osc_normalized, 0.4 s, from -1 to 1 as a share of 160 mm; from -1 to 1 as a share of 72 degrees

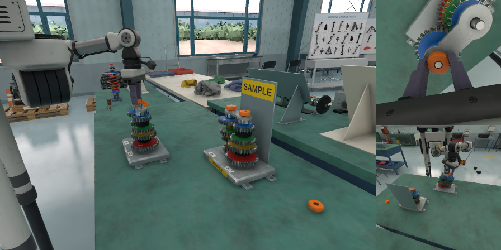R 534 142 204, 0 -1 -100, -75 -66 1, 32. Base. Camera 207 -622 389, 56 75 -35, 79 -61 -3

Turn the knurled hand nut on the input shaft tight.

[-0.006, -0.003, -0.002, 0.000, -0.006, -0.686, 1.00, 0.000, 0.000, 0.000]
